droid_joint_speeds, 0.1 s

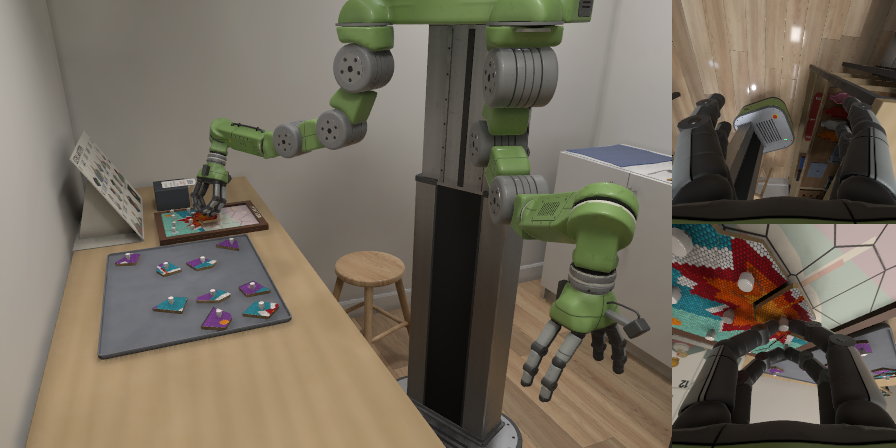R joints 83 24 37 32 72 -124 -149, 266 -689 54, 46 18 -87, -38 93 -1, 8, tips 18 -12 147, 18 12 146, -18 7 145, -18 -7 145. L joints 46 -29 81 60 123 144 -124, 336 464 97, 0 0 -100, 93 -36 0, 126, tips 18 74 147, 18 -74 147, -18 -74 147, -18 74 147. Torso joints 708. Base. Camera 1050 674 601, -66 -66 -37, -71 71 -1

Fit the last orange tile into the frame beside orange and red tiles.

[-0.01, 0.05, -0.10, -0.01, -0.06, 0.09, -0.08, 1.00, 0.000, 0.000, 0.000, 0.000, 0.000, 0.000, 0.000, 0.000, 0.000, 0.000, 0.000, 0.000, 0.00, 0.01, 0.00, 0.00, 0.00, 0.00, 0.00, 0.00, 0.000, 0.000, 0.000, 0.000, 0.000, 0.000, 0.000, 0.000, 0.000, 0.000, 0.000, 0.000, 0.000, 0.000, 0.000, 0.00]
